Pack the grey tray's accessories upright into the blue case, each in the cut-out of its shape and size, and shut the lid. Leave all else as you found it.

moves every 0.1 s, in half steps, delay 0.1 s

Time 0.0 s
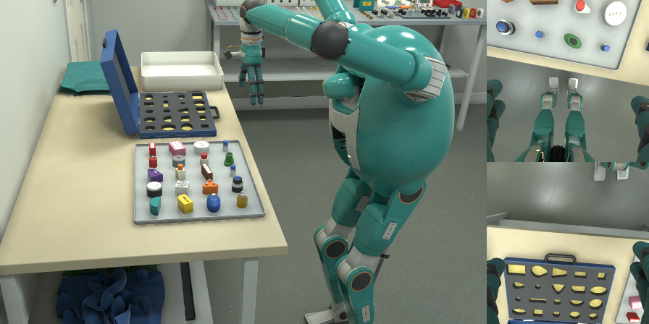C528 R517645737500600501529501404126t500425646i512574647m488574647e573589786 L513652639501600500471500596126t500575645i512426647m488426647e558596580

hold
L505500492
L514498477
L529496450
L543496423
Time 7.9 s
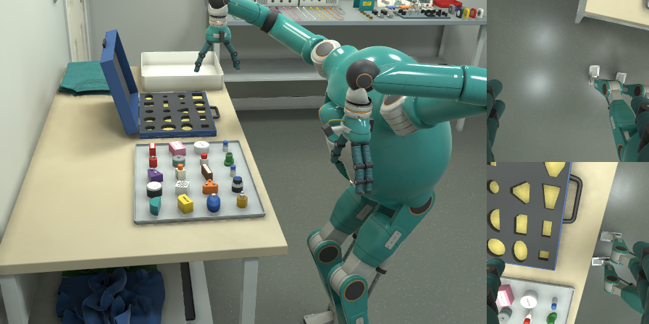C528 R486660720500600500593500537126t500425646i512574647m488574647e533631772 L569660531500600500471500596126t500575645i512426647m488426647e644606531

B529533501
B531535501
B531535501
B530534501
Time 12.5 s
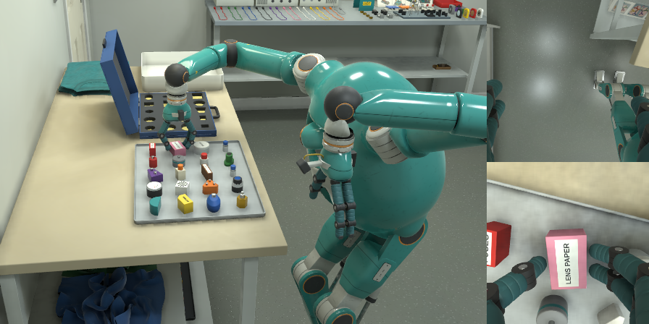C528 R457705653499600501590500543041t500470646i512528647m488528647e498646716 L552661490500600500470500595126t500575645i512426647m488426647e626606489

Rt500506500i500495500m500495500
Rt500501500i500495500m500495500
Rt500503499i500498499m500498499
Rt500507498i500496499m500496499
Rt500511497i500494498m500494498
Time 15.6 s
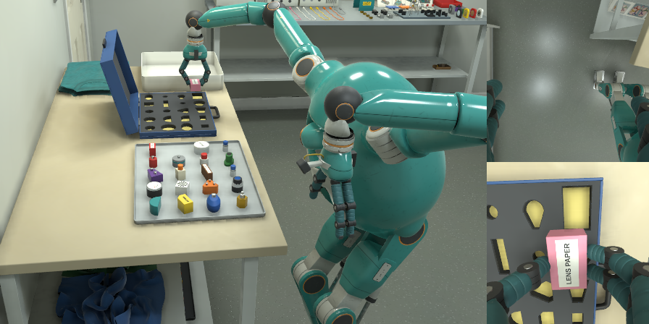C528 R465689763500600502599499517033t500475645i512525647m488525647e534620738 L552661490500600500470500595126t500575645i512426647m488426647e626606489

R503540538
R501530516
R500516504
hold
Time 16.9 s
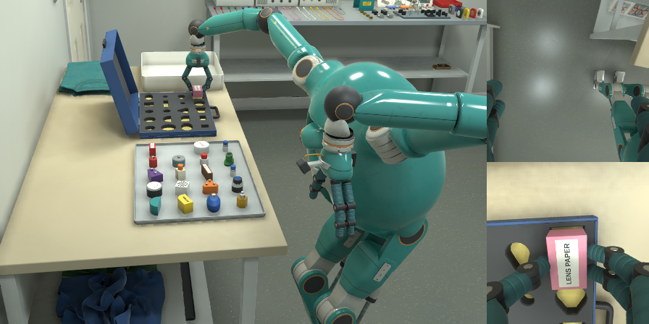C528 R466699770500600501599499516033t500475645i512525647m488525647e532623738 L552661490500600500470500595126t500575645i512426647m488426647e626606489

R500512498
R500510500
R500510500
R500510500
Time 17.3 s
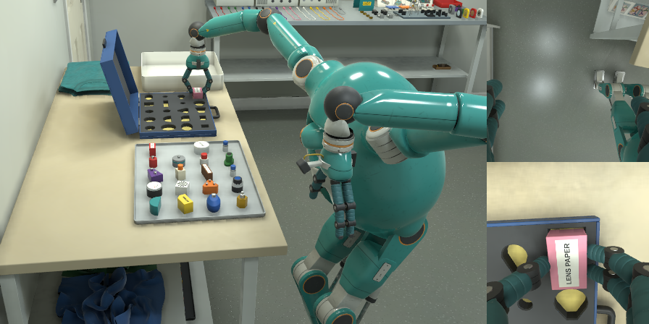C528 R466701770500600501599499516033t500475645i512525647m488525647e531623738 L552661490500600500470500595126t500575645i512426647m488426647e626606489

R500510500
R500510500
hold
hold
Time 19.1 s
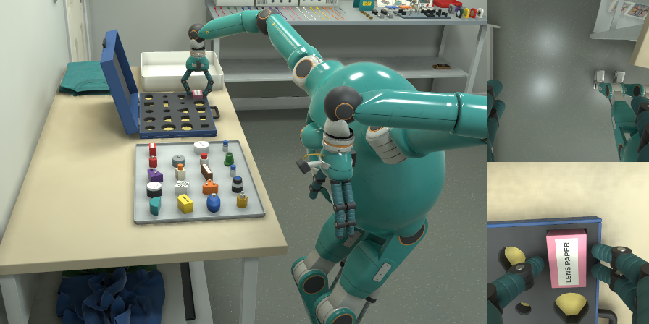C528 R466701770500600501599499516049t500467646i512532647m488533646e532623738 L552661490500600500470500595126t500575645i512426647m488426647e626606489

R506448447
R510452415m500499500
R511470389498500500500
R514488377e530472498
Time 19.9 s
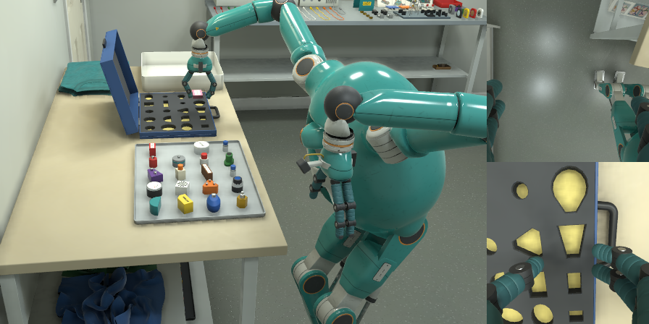C528 R471691726500600502599500515049t500467646i512532647m488532646e542611737 L552661490500600500470500595126t500575645i512426647m488426647e626606489

R515500373
R515500373
R515502373498502498500
R515502373
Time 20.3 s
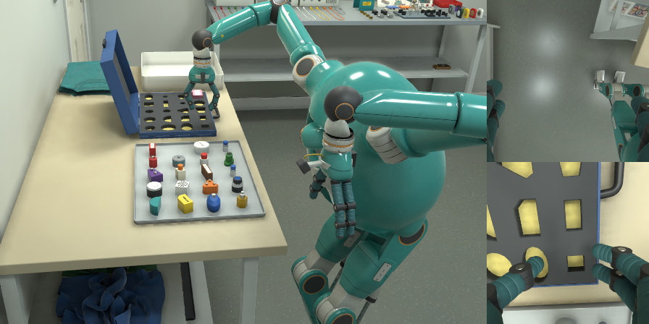C528 R474691702500600502599500514049t500467646i512532647m488532646e539613737 L552661490500600500470500595126t500575645i512426647m488426647e626606489

R515500373
R513500373498502500500
R513500373e408574468
R516502375e402568450
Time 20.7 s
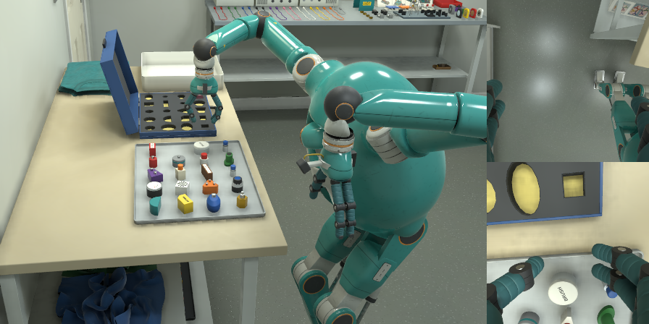C528 R478691671499600501599501513049t500467646i512532647m488532646e519630733 L552661490500600500470500595126t500575645i512426647m488426647e626606489

R515500373500502498500
R515500373
R515502373
R515502373498502500500
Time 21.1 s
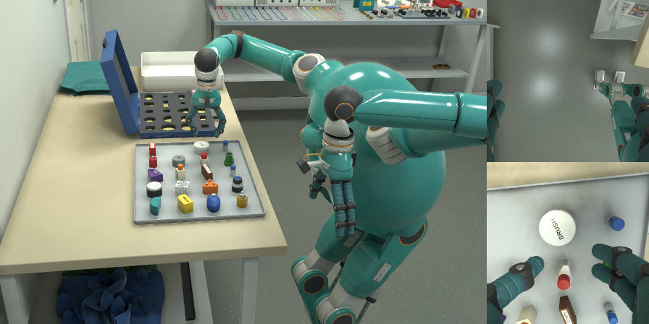C528 R481691643500600501599500512049t500467646i512532647m488532646e497643715 L552660490500600500470500595126t500575645i512426647m488426647e626606489

R515500373
R513500373
R515500373e454500377
R515500373500502500500e466480378
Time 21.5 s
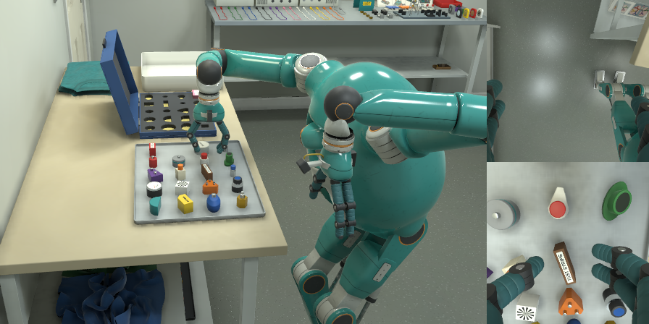C528 R484692619499600501599500511049t500467646i512532647m488532646e487648696 L552661490500600500470500595126t500575645i512426647m488426647e626606489

R515500373e476484375
R515502373
R514500375
R512500387
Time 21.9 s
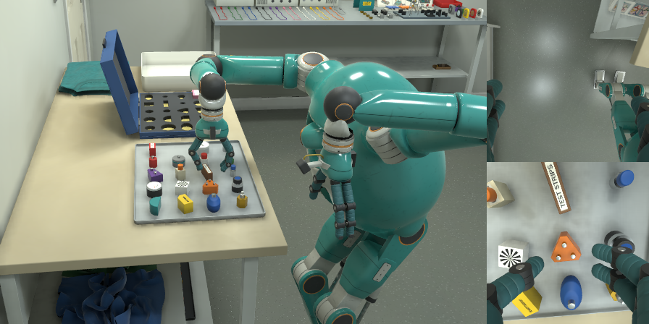C528 R487691589499600502599501510049t500467646i512532647m488532646e481645661 L552661490500600500470500595126t500575645i512426647m488426647e626606489

R512504403498502500500
R509510429
R505516458
R501516480
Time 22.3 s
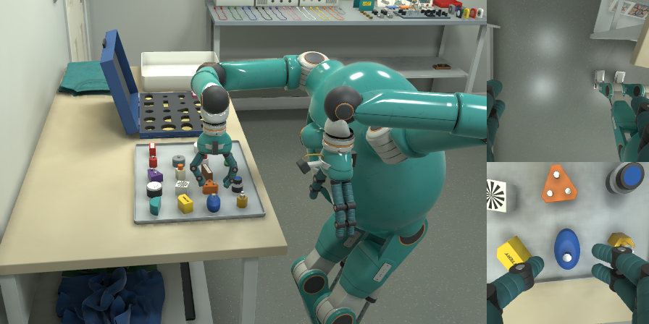C528 R489694573499600501600501509049t500467646i512532647m488532646e484646646 L552661490500600500470500595126t500575645i512426647m488426647e626606489

R500508494
hold
R500500500
hold
R498506500
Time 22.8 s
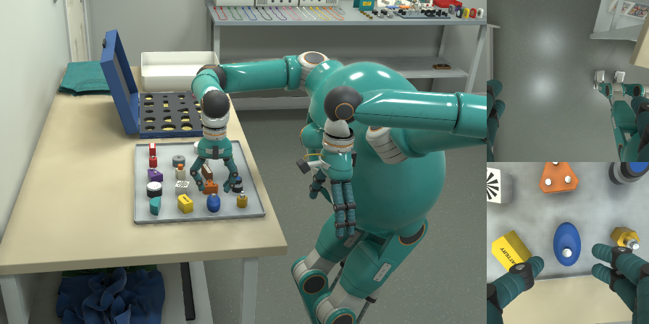C528 R489695572499600501600501509049t500467646i512532647m488532646e484646645 L552661490500600500470500595126t500575645i512426647m488426647e626606489

R498516502
R498530502500502500500
R498542500
R500544500500502500500
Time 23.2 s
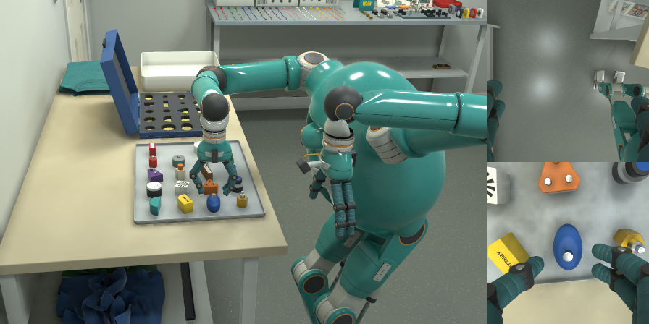C528 R489698572499600501600501509049t500467646i512532647m488532646e484648646 L552661490500600500470500595126t500575645i512426647m488426647e626606489

R500534500
R500518500
hold
R500502500
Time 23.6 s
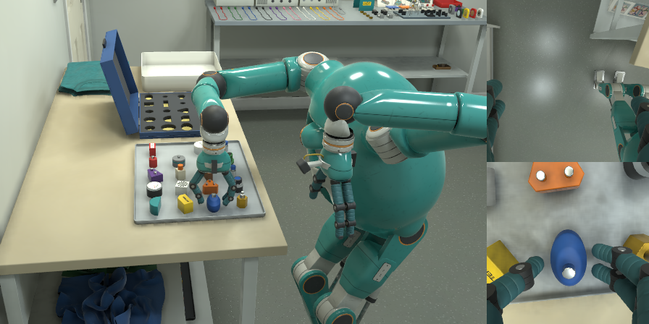C528 R489705572499600501600501508049t500467646i512532647m488532646e484652646 L552661490500600500470500595126t500575645i512426647m488426647e626606489

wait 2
Rt500506500i500495500m500495500
hold
Rt500506500i500495500m500495500
Rt500506500i500495500m500495500
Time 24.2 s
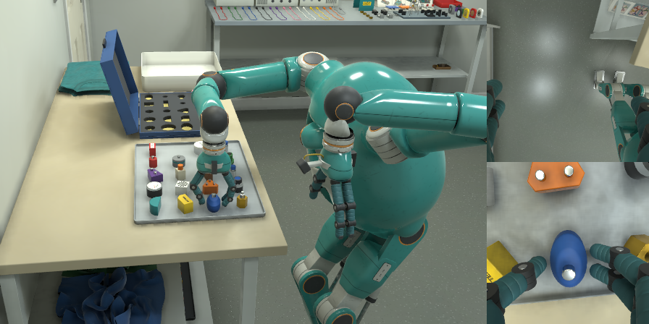C528 R489705572499600501600501508040t500471646i512529647m488529646e484652646 L552661490500600500470500595126t500575645i512426647m488426647e626606489

Rt500506500i500495500m500495500
Rt500506500i500495500m500495500
Rt500502499i500499500m500499500
Rt500506498i500496499m500497499
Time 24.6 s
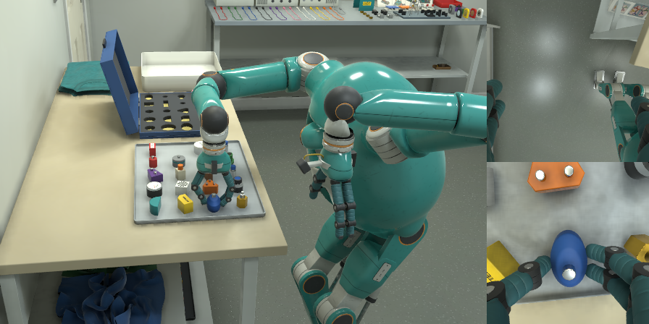C528 R489705572499600501600501508033t500475646i512526647m488525647e484652646 L552661490500600500470500595126t500575645i512426647m488426647e626606489

Rt500509497i500493498m500494498
Rt500511497i500492498m500492498
hold
Rt500511497i500491498
hold
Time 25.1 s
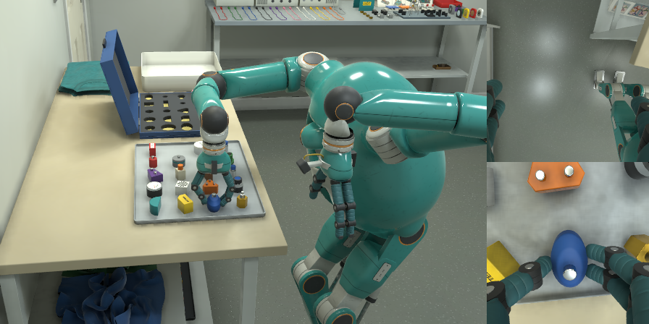C528 R489705572499600501600501508032t500476646i512525647m488525646e484652646 L552661490500600500470500595126t500575645i512426647m488426647e626606489

Rm500492498
hold
R500490500
R500474502
R497454514
R491434539
R484430567
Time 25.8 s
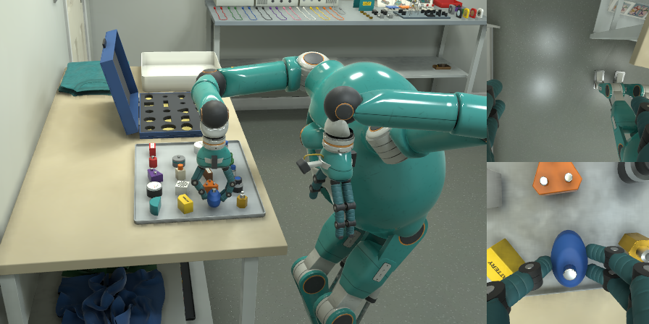C528 R489700573499600501600501508032t500476646i512525647m488525646e483650647 L552661490500600500470500595126t500575645i512426647m488426647e626606489

R477446598500498500500
R474466618
R472480624502498498500
R472490626502496500500
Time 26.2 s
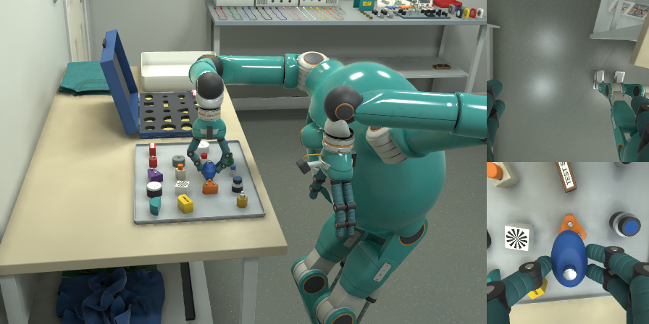C528 R484688592499600500600501509032t500476646i512525647m488525646e481644666 L552661490500600500470500595126t500575645i512426647m488426647e626606489

R470498626502496500500
R470500626
R470500626502498498500
R472500626
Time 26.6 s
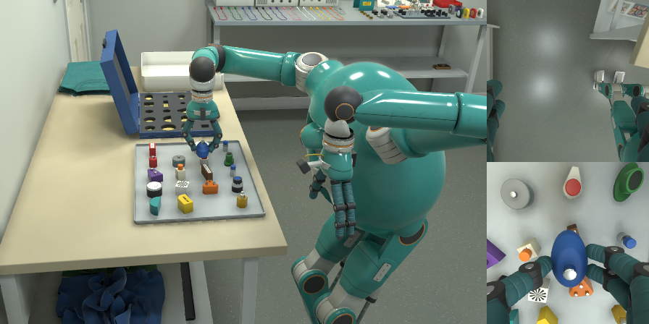C528 R477687623499600501599501511032t500476646i512525647m488525646e488642699 L552661490500600500470500595126t500575645i512426647m488426647e626606489

R472500626502498500500
R472498626502496500500
R470498626e574462589
R470500626500498500500
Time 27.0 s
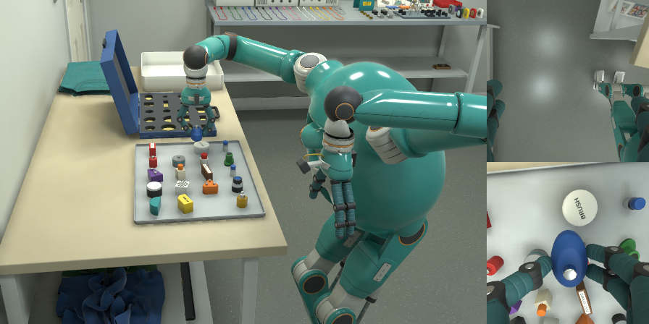C528 R471687650500600501599500513032t500476646i512525647m488525646e502637720 L552661490500600500470500595126t500575645i512426647m488426647e626606489

R470502626502498500500
R470504624502496502500
R472512622
R475524608
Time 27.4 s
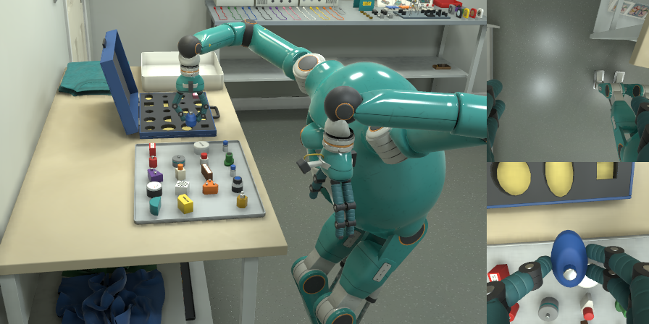C528 R465688677500600502599500515032t500476646i512525647m488525646e518629732 L552661490500600500470500595126t500575645i512426647m488426647e626606489

R480536586
R486540557
R494538528
R499526510
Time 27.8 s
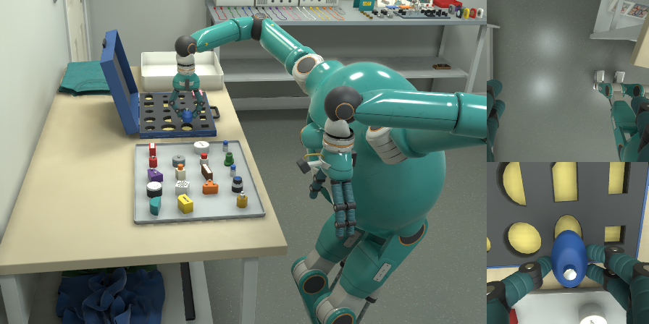C528 R462694693501600502599499515032t500476646i512525647m488525646e522627734 L552661490500600500470500595126t500575645i512426647m488426647e626606489

hold
R500502500
hold
R500500500500498500500
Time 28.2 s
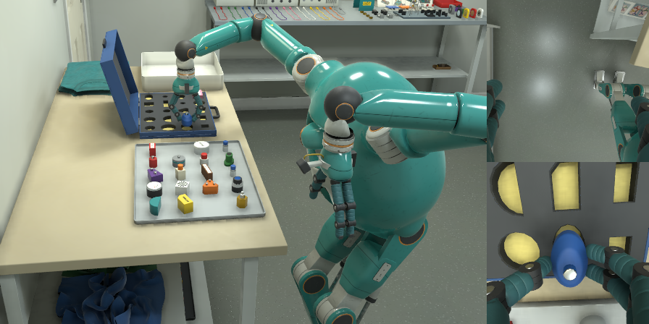C528 R461698694500600502599499515032t500476646i512525647m488525646e522628735 L552661490500600500470500595126t500575645i512426647m488426647e626606489

hold
hold
R500502500
R500504500
R500508498
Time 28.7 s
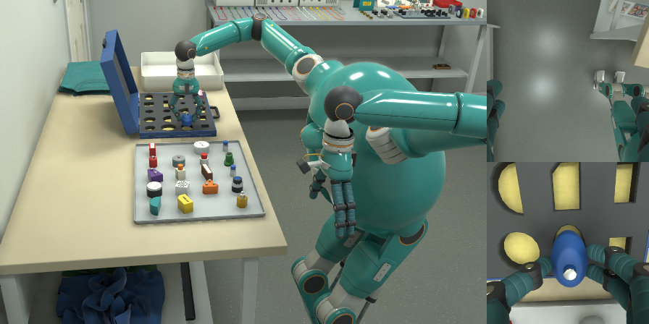C528 R461698694500600502599499516032t500476646i512525647m488525646e522628735 L552661490500600500470500595126t500575645i512426647m488426647e626606489

R500510498500500498500
R500510500
R498510500
R500510500
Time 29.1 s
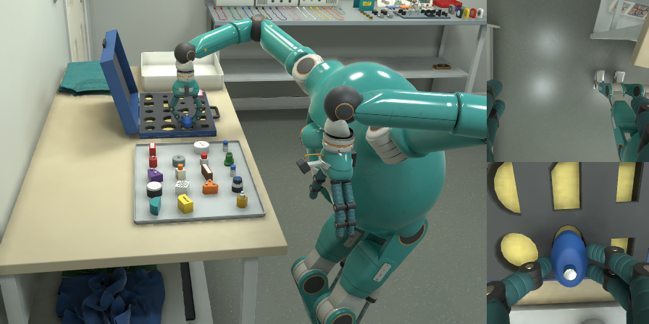C528 R461700694501600502599498516032t500476646i512525647m488525646e521629734 L552661490500600500470500595126t500575645i512426647m488426647e626606489

R500512500
R500512500
R500510500
R500508500
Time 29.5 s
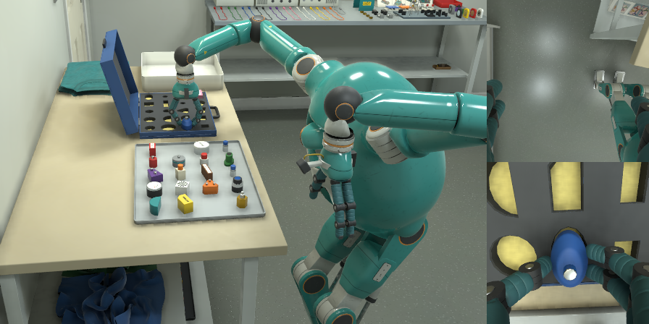C528 R461703694501600502599498516032t500476646i512525647m488525646e521630734 L552661490500600500470500595126t500575645i512426647m488426647e626606489

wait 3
Rt500505499i500495499m500496499
Rt500499500i500499500m500499500
R500500500t500498500i500502500m500502500
Rt500497500i500503500m500503500
Rt500497500i500504500m500504500
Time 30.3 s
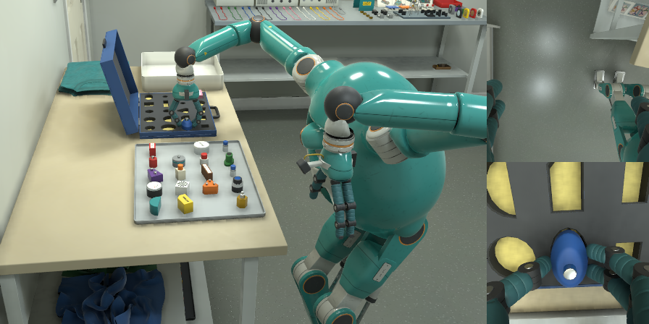C528 R461703694501600502599499516035t500475646i512527647m488526647e521630734 L552661490500600500470500595126t500575645i512426647m488426647e626606489

Rt500491500i500507500m500507500
Rt500490500m500504500
Rt500491500m500503500
Rt500498500
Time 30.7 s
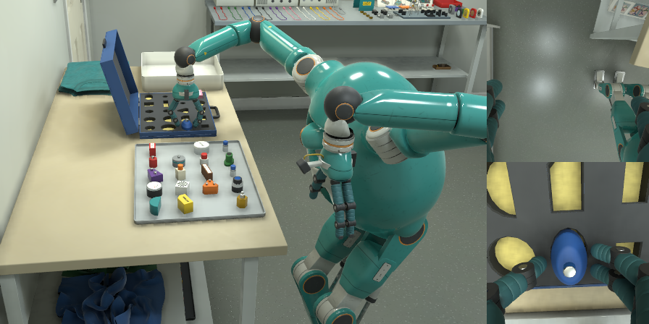C528 R461703694501600502599499516047t500468646i512532647m488532647e521630734 L552661490500600500470500595126t500575645i512426647m488426647e626606489

Rt500501500
R500492498
R500478498
R501460480i500499500
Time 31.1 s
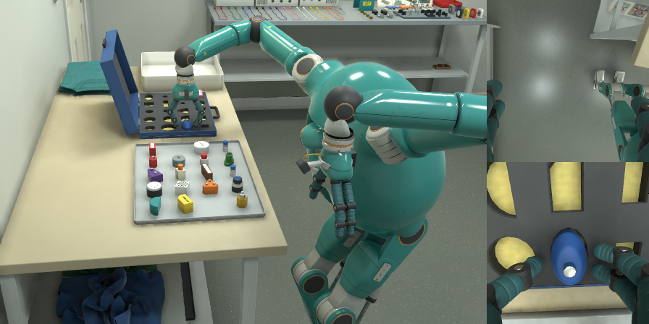C528 R461703694501600502599499516051t500465646i512534647m488532647e521630734 L552661490500600500470500595126t500575645i512426647m488426647e626606489

R499448448500496500500
R498454412500490500500
R496474386500486500500e437532460
R497490372500484500500
